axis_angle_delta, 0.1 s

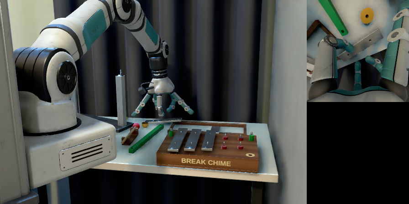R 699 292 39, 7 -5 -100, 82 58 3, 42, tips 0 -29 133, 111 -36 131, 17 23 133, -17 23 133, -113 -36 129. Base. Camera -286 -704 448, 66 71 -25, 73 -69 -2

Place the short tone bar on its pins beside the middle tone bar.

position: 0.0 -0.1 -0.6; rotation: -0.83 0.56 0.00 1.2; thumb: 0.0 0.0 0.0; index: 0.2 -0.1 -0.2; middle: 0.0 0.0 0.0; ring: 0.0 0.0 0.0; little: 0.0 0.0 0.1
base: 0.0 0.0 0.0
